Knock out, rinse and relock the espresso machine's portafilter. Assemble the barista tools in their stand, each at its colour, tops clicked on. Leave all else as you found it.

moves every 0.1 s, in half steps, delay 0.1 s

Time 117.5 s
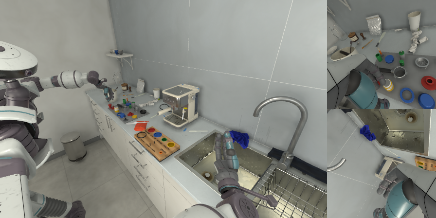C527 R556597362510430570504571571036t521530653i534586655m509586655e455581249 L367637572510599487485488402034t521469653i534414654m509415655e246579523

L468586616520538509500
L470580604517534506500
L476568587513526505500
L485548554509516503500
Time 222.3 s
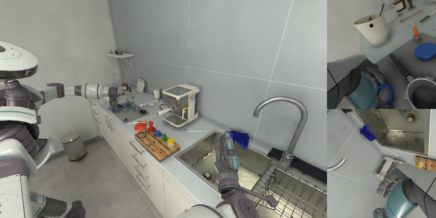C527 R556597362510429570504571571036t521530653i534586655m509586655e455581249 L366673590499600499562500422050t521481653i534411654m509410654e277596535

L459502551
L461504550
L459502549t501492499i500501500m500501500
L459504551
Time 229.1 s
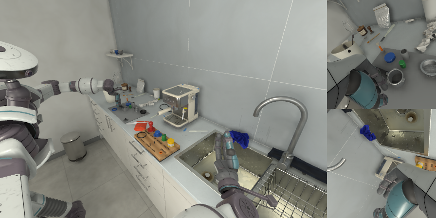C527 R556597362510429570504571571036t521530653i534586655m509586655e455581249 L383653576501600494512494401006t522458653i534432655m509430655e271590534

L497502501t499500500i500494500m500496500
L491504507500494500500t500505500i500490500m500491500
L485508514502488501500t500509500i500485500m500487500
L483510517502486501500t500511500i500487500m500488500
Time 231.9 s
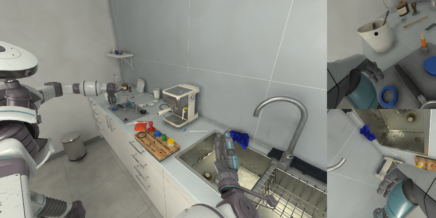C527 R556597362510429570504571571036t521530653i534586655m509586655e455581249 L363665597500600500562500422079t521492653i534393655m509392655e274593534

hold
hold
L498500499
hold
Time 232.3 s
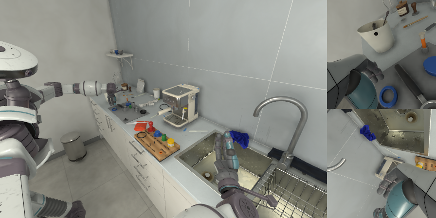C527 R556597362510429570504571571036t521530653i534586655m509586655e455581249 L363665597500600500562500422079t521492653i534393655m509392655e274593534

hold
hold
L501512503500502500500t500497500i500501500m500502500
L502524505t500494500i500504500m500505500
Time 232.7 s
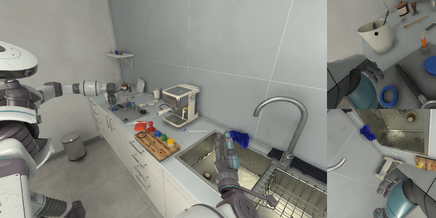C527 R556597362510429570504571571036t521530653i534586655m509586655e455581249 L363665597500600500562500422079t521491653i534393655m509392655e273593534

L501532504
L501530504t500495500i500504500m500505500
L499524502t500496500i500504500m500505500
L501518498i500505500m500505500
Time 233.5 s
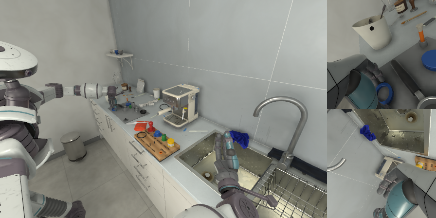C527 R556597362510429570504571571036t521530653i534586655m509586655e455581249 L363673597500600500561500421059t521483653i534403655m509404655e275596534

Lt500496500i500506500m500505500
L497502503t500495500i500506500m500506500
L488502517i500506500m500501500
L476502532t500500499i500507500
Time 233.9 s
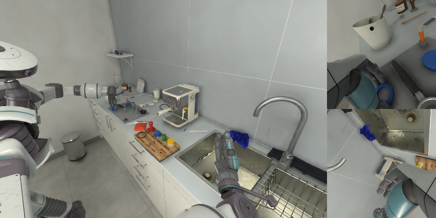C527 R556597362510429570504571571036t521530653i534586655m509586655e455581249 L362673598500600500561500421053t521481654i534408655m509409655e274596534

L466502543t500497499i500501499m500502499
L463502544t501492499i500501499m500504499
L463502544t501487499i499501499m500506499e488490498
L466502543t501487499i499503500e490488499
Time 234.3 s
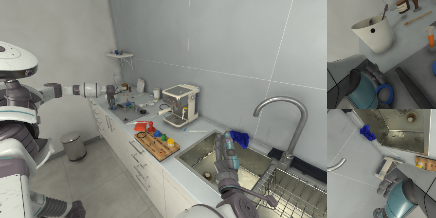C527 R556597362510430570504571571036t521530653i534586655m509586655e455581249 L356673606500600500561500421051t521482653i534410654m509410654e272595534

L465500545
L469502540t501489499
L477502528i500504499
hold
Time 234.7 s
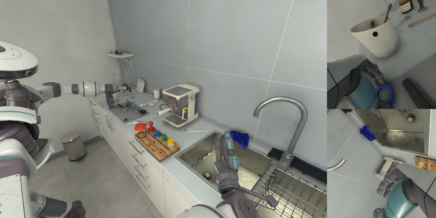C527 R556597362510429570504571571036t521530653i534586655m509586655e455581249 L350673614500600499561500421050t521481653i533410655m509410655e271594533

hold
hold
hold
Lt500494500i500502500m500503499
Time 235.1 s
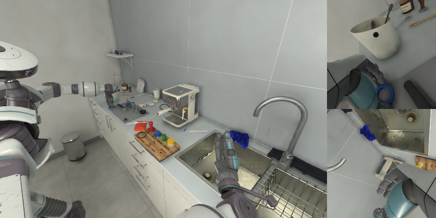C527 R556597362510429570504571571036t521530653i534586655m509586655e455581249 L349673615500600500561500421050t522481653i534410654m509410655e270594533

Lt500499500i500501500m500501500
Lt500501500i500499500m500499500
hold
Lt500501500i500499500m500499500
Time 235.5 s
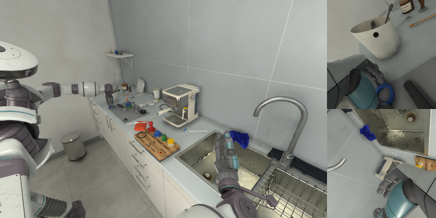C527 R556597362510429570504571571036t521530653i534586655m509586655e455581249 L349673615500600500562500421053t522482653i534409655m509409655e270594533

Lt500501500i500499500m500499500
Lt500504500i500495500m500495500
Lt500505500i500492500m500491500
Lt500505500m500493500
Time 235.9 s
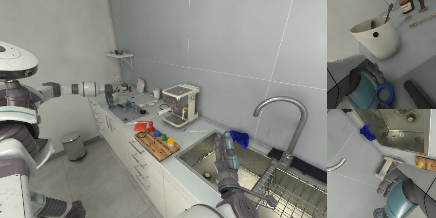C527 R556597362510429570504571571036t521530653i534586655m509586655e455581249 L349673615500600500561500421058t521484653i534406655m509406655e270594533

hold
L503502499498500499500
L505506498494500494500
L505508498492500493500
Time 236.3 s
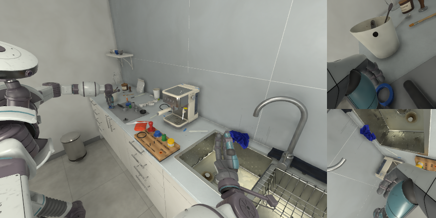C527 R556597362510429570504571571036t521530653i534586655m509586655e455581249 L349673615500600499561499421066t521487653i534401654m509400655e270594533

Lt500501500i499500500
L503504499t500501500
L503504499500500500500t500501500
hold
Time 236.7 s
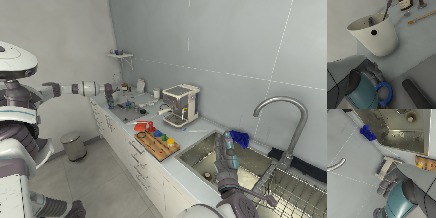C527 R556597362510429570504571571036t521530653i534586655m509586655e455581249 L350674614503600496562495421065t521486653i533401654m509400655e270594533

Lt500498500i500502500m500502499
Lt500495500i500505500m500506500
Lt500495500
Lt500495500i500505500m500505500
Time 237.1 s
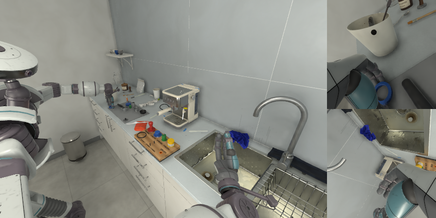C527 R556597362510429570504571571036t521530653i534586655m509586655e455581249 L350674614503600495561494421061t521485653i533404655m509404655e270594533

Lt500495500i500505500m500505500
Li500505500m500506500
Lt501495500i500505500m500505500
Lt501499500i500505500m500501500
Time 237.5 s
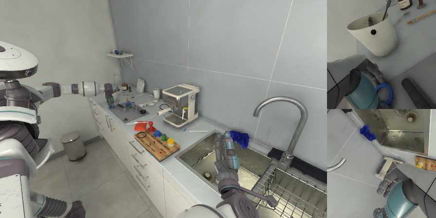C527 R556597362510429570504571571036t521530653i534586655m509586655e455581249 L350673614504600495561494421054t521484653i533409655m509409655e270594533

Lt501498500i501500500m500501499
Lt501493500i500501500m500503499
Lt501489499i500502499m499504499
Lt501488499i499504499m499505499
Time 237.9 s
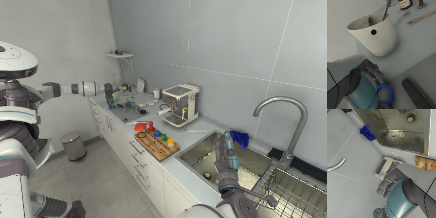C527 R556597362510429570504571571036t521530653i534586655m509586655e455581249 L350673614504600495561494421053t521484653i534411655m509411654e270594533

hold
Lt501488499i499504500m500505499
hold
hold
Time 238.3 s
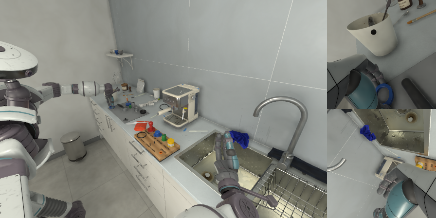C527 R556597362510429570504571571036t521530653i534586655m509586655e455581249 L350673614504600495561494421051t521483653i533411655m509411654e270594533

hold
hold
L497500501
L497496501
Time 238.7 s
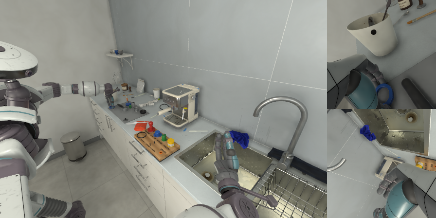C527 R556597362510429570504571571036t521530653i534586655m509586655e455581249 L350673614504600495561494421051t521483653i533411655m509411654e270594533

L497490501
L499484502
L500480500
L500480500
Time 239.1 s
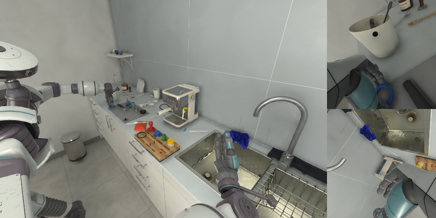C527 R556597362510429570504571571036t521530653i534586655m509586655e455581249 L350671614503600496561495421051t521482653i533411655m509411655e270593533

L500486500
hold
Lt499489499
hold
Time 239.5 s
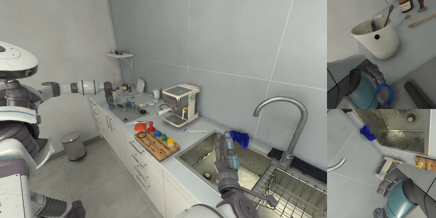C527 R556597362510429570504571571036t521530653i534586655m509586655e455581249 L350669614503600496561495421051t521482653i533411655m509411655e269593533

hold
hold
hold
hold
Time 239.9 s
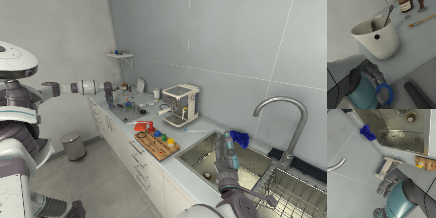C527 R556597362510429570504571571036t521530653i534586655m509586655e455581249 L350669614503600496561495421051t520482653i533411655m509411655e269593533

hold
hold
hold
hold
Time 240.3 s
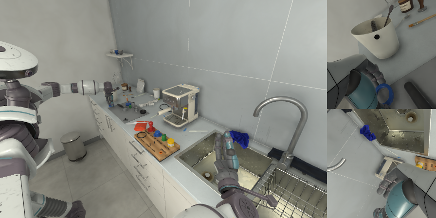C527 R556597362510429570504571571036t521530653i534586655m509586655e455581249 L350669614503600496561495421051t520482653i533411655m509411655e269593533

hold
hold
hold
L500492500
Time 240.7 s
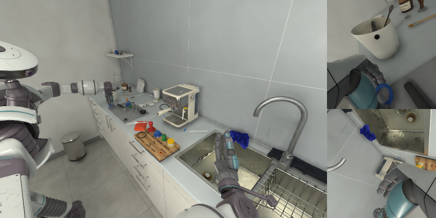C527 R556597362510429570504571571036t521530653i534586655m509586655e455581249 L350669614503600496561495421051t520482653i533411655m509411655e269593533

L503484497
L513478486500506500500
L528476469500514500500
L545474450498522499500
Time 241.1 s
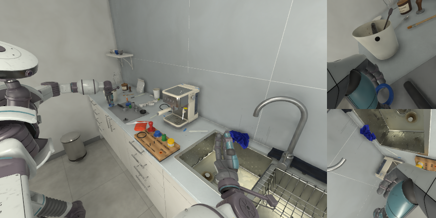C527 R556597362510429570504571571036t521530653i534586655m509586655e455581249 L352666612503600496559495420051t520482653i533411655m509411655e269592533

L561472434498528499500
L574470420498534499500e499490502
L584468411498538499500e505486504
L588466406498540499500
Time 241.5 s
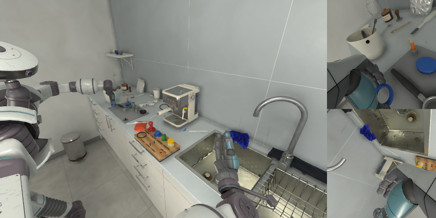C527 R556597362510430570504571571036t521530653i534586655m509586655e455581249 L365660598502600495541494409051t520482653i533411655m509411655e268591533

L588464406498540499500
L585470407498540499500
L585470409498540499500
L587468409498540499500e528498510
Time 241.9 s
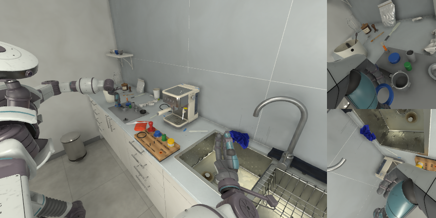C527 R556597362510429570504571571036t521530653i534586655m509586655e455581249 L382653579501600494514494401051t520482653i533411655m509411655e271590534

L589466408498540499500e540498512
L588468406498540499500e542496513
L588470406496542499500
L585468407496540499500
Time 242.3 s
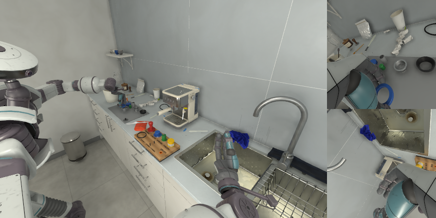C527 R556597362510429570504571571036t521530653i534586655m509586655e455581249 L400647560499600494485494401051t520482653i533411655m509411655e279590536

L585466409499540497500
L587468408499540497500e562500511
L587470408498540499500e568494511
L587468408498540499500
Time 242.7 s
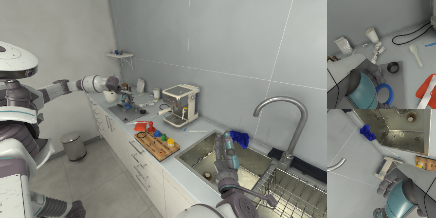C527 R556597362510429570504571571036t521530653i534586655m509586655e455581249 L417640541498600493458493410051t520482653i533411655m509411655e291591539

L587468408498540499500
L587466408498540499500
L585468409499540497500e582494501
L585468407499540497500e584490497
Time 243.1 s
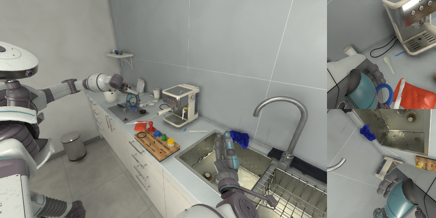C527 R556597362510429570504571571036t521530653i534586655m509586655e455581249 L435633522495600494434492425051t520482653i533411655m509411655e308591540

L585468407498540499500e589492495
L588466406498542499500t501489499i500505499e592492490
L585472407498540499500e594494486
L587472408499540497500e593492482
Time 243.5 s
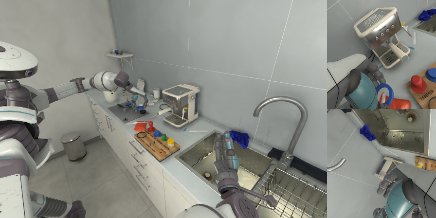C527 R556597362510429570504571571036t521530653i534586655m509586655e455581249 L452627502494600495415492448051t520482653i533411655m509411655e326589539

L585482409499540497500e592498479
L582502412499538497500e587506475
L576526416498536499500e579518473
L564562431498530499500e562536473
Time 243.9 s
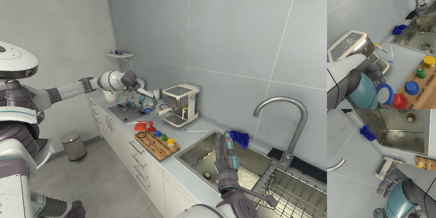C527 R556597362510429570504571571036t521530653i534586655m509586655e455581249 L469625484493600496404492473051t520482653i534412655m509411655e345588534

L548592449499522497500e541552478
L533606465499516497500e523558483
L524600473499512497500e516552484
L519582481499508497500
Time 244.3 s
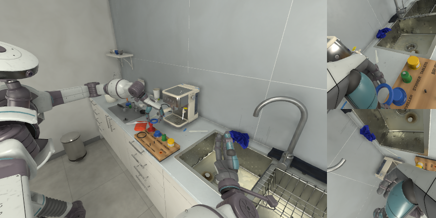C527 R556597362511430570504571571036t521530653i534586655m509586655e455581249 L479642473493600497401492488051t520482653i534412655m509411655e356596529

L515572482500508500500
L512550489
L509532493501504498500
L503516497
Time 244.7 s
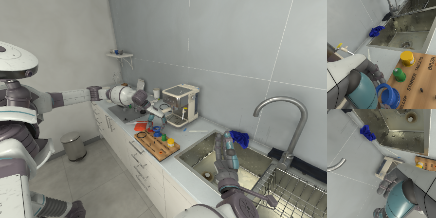C527 R556597362510429570504571571036t521530653i534586655m509586655e454581249 L482655470493600497401492493051t520482653i534412655m509411655e359604526

hold
hold
hold
hold
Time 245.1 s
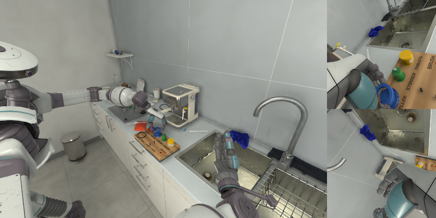C527 R556597362510429570504571571036t521530653i534586655m509586655e455581249 L482656470493600497400493494051t520482653i534412655m509411655e359605526

hold
hold
hold
hold
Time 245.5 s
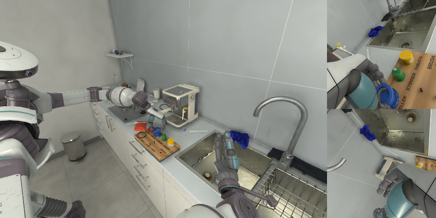C527 R556597362510429570504571571036t521530653i534586655m509586655e455581249 L482656470493600497400493494051t520482653i534412655m509411655e359605526

hold
L502510501
L502520501
L502524501500498500500
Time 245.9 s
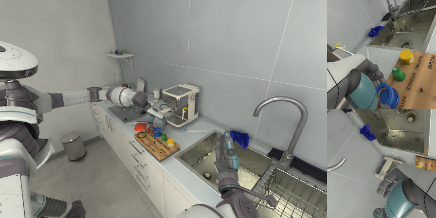C527 R556597362510429570504571571036t521530653i534586655m509586655e455581249 L483658470493600497400493494051t520482653i534412655m509411655e359605526

L500520500
L500524500
L500528500
L500526500e501506498
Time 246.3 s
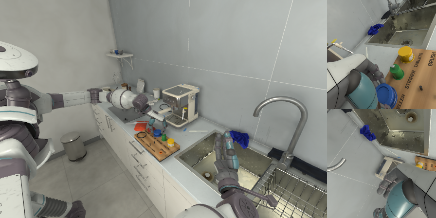C527 R556597362510429570504571571036t521530653i534586655m509586655e455581249 L483662470493600497400493493051t520482653i534412655m509411655e359608525

L500520500
L500512500
hold
hold
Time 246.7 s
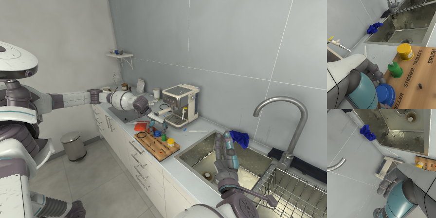C527 R556597362510429570504571571036t521530653i534586655m509586655e455581249 L483665470494600497400494493050t520482653i534412655m509412654e359609525

hold
hold
Lt501493499i499503499m500502500
Lt500499500i500501500m500501500
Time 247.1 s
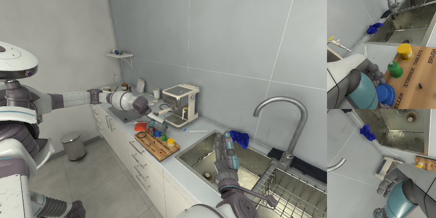C527 R556597362510429570504571571036t521530653i534586655m509586655e455581249 L483665470494600497400494493050t520482653i534412655m509412654e358609525

Lt500501500i500499500m500499500
hold
Li500498500m500498500
Lt500501500i500498500m500498500
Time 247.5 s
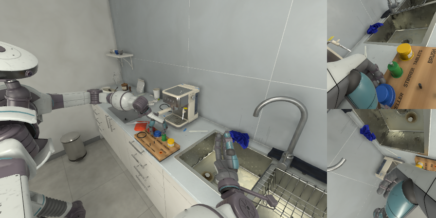C527 R556597362510429570504571571036t521530653i534586655m509586655e455581249 L483665470494600497400494493053t520485653i534411654m509411654e358609525

Lt500504500i500494500m500495500
Lt501507500i500486501m500487501
Li500481500m500483501
Lt501502500i500481500m500484501
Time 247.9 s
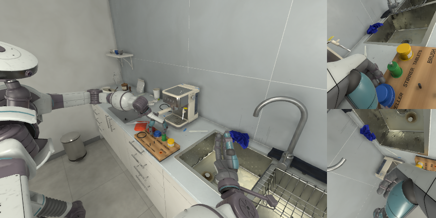C527 R556597362510429570504571571036t521530653i534586655m509586655e455581249 L483665470494600497400494493065t521489653i533405655m509403654e358609525

Lt500499500i500486499m500489500
L501506503501500503500t500497500m500501500
L501504503t500497500i501494500m500505500
L502496501i501497500m500506500
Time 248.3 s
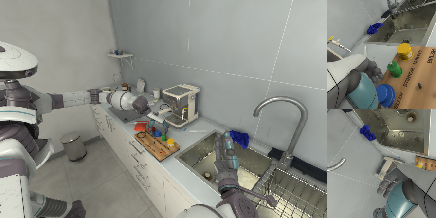C527 R556597362510429570504571571036t521530653i534586655m509586655e455581249 L483665470494600497400494493077t521489653i533391654m509392654e358609525

L500488500i501499500
L502474501i500504500
L500470500i500507501
L500478500i499506501
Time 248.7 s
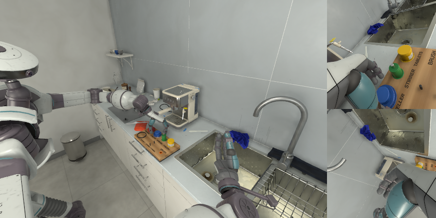C527 R556597362510429570504571571036t521530653i534586655m509586655e455581249 L483662470493600497400493493073t521487653i534391654m509396654e359608525

Li500504500
hold
L500502500i500501500
hold
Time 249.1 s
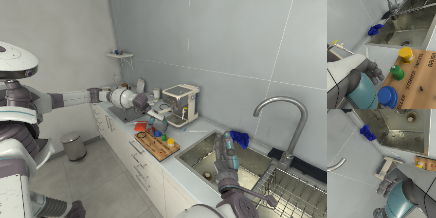C527 R556597362510429570504571571036t521530653i534586655m509586655e455581249 L483660470493600497400493493071t521487653i534397654m509396654e359607526

hold
hold
hold
L499478504t500503500i500497500m500497500
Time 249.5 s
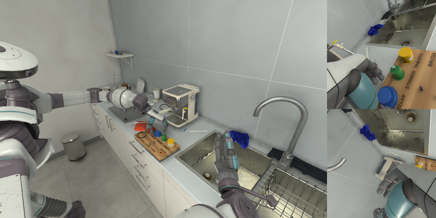C527 R556597362510429570504571571036t521530653i534586655m509586655e455581249 L483660470493600497400493493070t521487653i534397655m509396654e359607526

L495448509t500505500i500495500m500495500
L489406519500496500500e490448516
L481378529500494500500e484432522
L475364542501492498500e477428524
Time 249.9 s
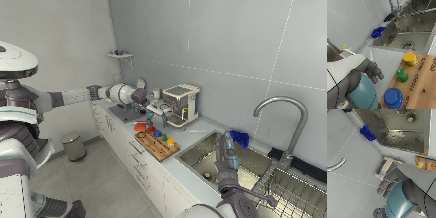C527 R556597362510429570504571571036t521530653i534586655m509586655e455581249 L481648473493600497401493491079t521492653i534392655m509392654e358602527

L467378552500492500500e467438522
L457406576500488500500e447452526
L444438601500484500500e426466529
L431476620502480501500e408486532
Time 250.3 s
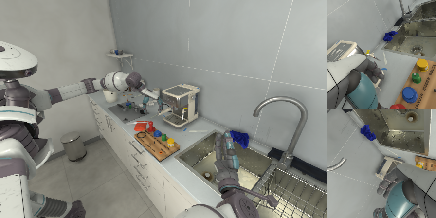C527 R556597362510429570504571571036t521530653i534586655m509586655e455581249 L474625485495600498401494484080t521492653i534392655m509392654e351589532

L427494625502478501500e402496527
L426516627500478500500e399504522
L427530625500478500500e399508518
L427540625502478501500e402512513
